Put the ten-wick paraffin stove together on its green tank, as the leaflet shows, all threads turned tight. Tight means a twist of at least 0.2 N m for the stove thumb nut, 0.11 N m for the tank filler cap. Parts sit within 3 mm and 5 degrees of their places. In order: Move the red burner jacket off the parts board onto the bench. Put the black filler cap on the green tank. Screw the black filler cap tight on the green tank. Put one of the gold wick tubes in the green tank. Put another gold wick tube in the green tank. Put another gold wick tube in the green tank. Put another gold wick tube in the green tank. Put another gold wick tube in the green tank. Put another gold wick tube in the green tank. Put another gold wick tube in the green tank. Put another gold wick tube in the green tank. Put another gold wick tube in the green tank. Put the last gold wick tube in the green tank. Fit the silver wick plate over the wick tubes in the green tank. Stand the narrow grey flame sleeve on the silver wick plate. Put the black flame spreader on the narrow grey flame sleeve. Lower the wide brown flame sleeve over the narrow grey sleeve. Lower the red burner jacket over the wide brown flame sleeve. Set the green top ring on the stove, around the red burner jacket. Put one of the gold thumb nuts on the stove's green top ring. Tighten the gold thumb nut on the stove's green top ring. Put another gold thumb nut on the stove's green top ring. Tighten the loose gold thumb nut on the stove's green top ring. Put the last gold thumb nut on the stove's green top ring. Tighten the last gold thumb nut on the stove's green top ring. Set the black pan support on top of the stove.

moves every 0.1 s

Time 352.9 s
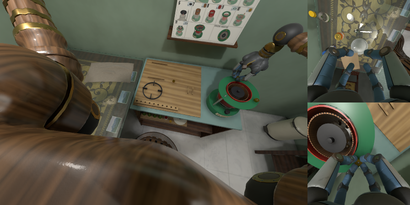C565 R646642363500600500536500593018t500481677i518500678m501518678r480502677e666558260 L327586292499600500569500572050t500535679i535500678m500466679r465500679e403522361

R500499497500547500500
R500498497500547500500e499500503
R500499497500547500500e499496502
R500499497500547500500
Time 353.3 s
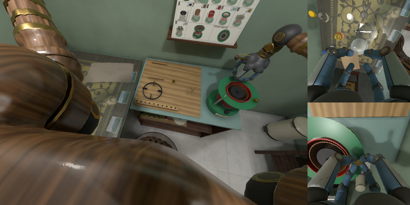C565 R646642363500600500589500546018t500481677i518500678m501518678r480502677e666557260 L327587292499600500569500572050t500535679i535500678m500466679r465500679e403522361

R500498497500547500500e499498502
R500499497500547500500
R499499497500546500500i466502476m497468477e499497502
R499499497500546500500
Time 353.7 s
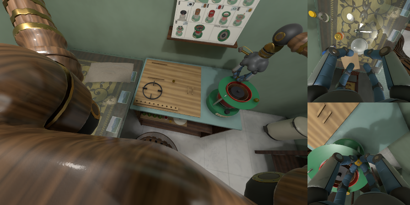C565 R647642363500600500599500485018t500481677i518500678m501518678r481502677e666556260 L327586292499600500569500572050t500535679i535500678m500466679r465500679e403522361

R499499497500547500500e499500503
R499499497500547501500e499498502
R499499498500545501500
R499498498500531500500
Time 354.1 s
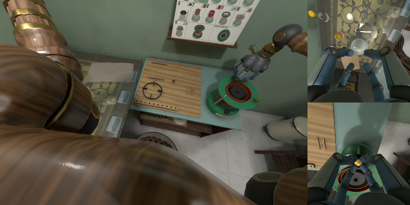C565 R647642363500600500558500419018t500480678i518500678m500518678r480501677e666555261 L327587292499600500569500572050t500535679i535500678m500466679r465500679e403522361

hold
hold
hold
R499497498t500514492i478501487m498480488r520500488
R499495498500496500500t500502499i496500498m500496498r504500498
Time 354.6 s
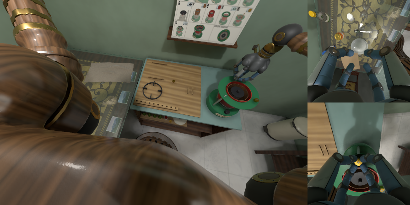C565 R647642363501600500549500413018t500480678i518500678m500518678r480501678e666555261 L327587292499600500569500572050t500535679i535500678m500466679r465500679e403522361

R499495498500480500500t500499500i501500500m500501500r499500500e499500503
R499495498500462500500t500499500m500501500r499500500e499500503
R499496498500453500500t500499499i501500499m500501499r499500499e499501503
R500498499500452500500t500498499i501500499m500502499r497500500e499503503
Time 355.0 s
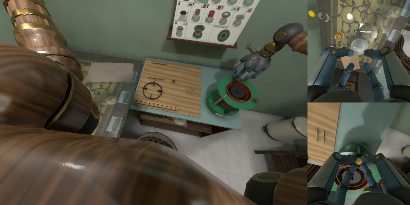C565 R647641362501600500578500438022t500478678i521501679m500520679r479501678e666555260 L327587292499600500569500572050t500535679i535500678m500466679r465500679e403522361

R500500499500453501500i501499499r498500500
R500500499500454501500t500499500e499504504
R501500499500454500500
R501500499500453500500i502500500m500502500
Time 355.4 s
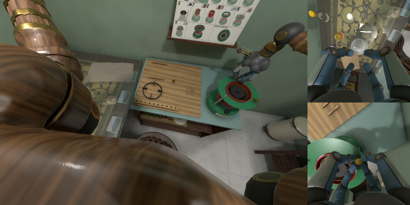C565 R646640363500600500599500514026t500476677i522500678m500522678r477501678e666556260 L327587292499600500569500572050t500535679i535500678m500466679r465500679e403522361

R500500498500453500500t500499501i503500501m500503501r498500501e499502503
R500499498500453500500m500503501r498499501
R500499499500453500500t500498501r498499501
R501500499500454500500i501500500e499503503
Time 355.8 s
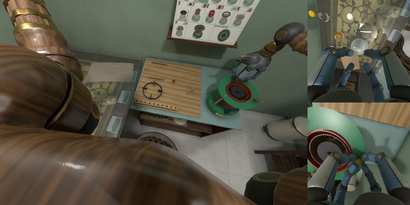C565 R646640362500600500565500576030t500475678i525500679m500525678r475500678e667558260 L328586292499600500569500572050t500535679i535500678m500466679r465500679e404522361

R501499499500454500500
R500499499500453500500r499500500e499500502
R500500499500453500500
R500499499500453500500e499503503
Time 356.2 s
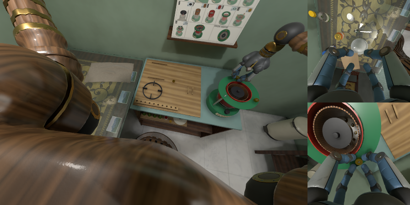C565 R647640363500600500499500600031t500474679i525500679m500525678r475500679e667558260 L328586292499600500569500572050t500535679i535500678m500466679r465500679e403522361

R500499499500453500500
R500500499500453500500e499501502
R500500498500454500500
R500499498500454500500e499502503
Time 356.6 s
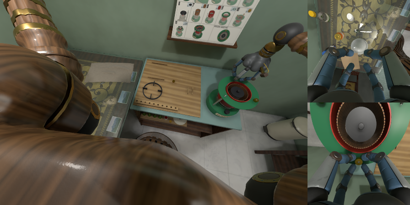C565 R647641363500600500440500580031t500474679i525500679m500525678r474500679e667559261 L328587292499600500569500572050t500535679i535500678m500466679r465500679e403523361

R500499498500453500500
R500500499500453500500e499502502
R500500499501454500500
R501499499501454500500e499499503
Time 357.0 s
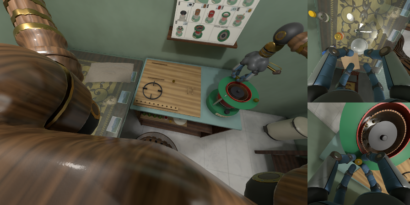C565 R646641363500600500401500512031t500474679i525500679m500525678r474500679e667560260 L328587292499600500569500572050t500535679i535500678m500466679r465500679e403522361

R501499498500453500500
R500499499500453500500
R500500499500453500500e499503503
R500501499500453500500
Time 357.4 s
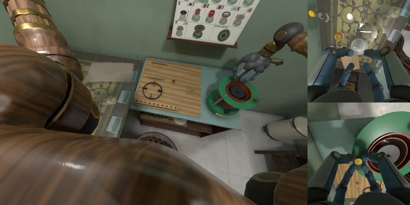C565 R646641363500600499418499443031t500474679i525500679m500525678r474500679e667560261 L328587292499600500569500572050t500535679i535500678m500466679r465500679e403522361

R500501499501454500500e499501503
R500501499501454500500
R501500498500453500500e499500501
R501501498500454500500
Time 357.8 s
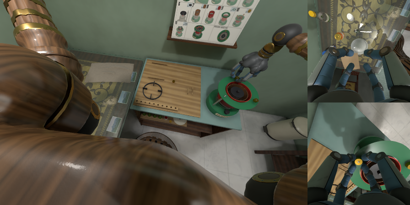C565 R646642363500600500475500403031t500474679i525500679m500525678r474500679e667561261 L328587292499600500569500572050t500535679i535500678m500466679r465500679e403523361

R501500499500470500500
R500499499500489500500
R500499499
hold
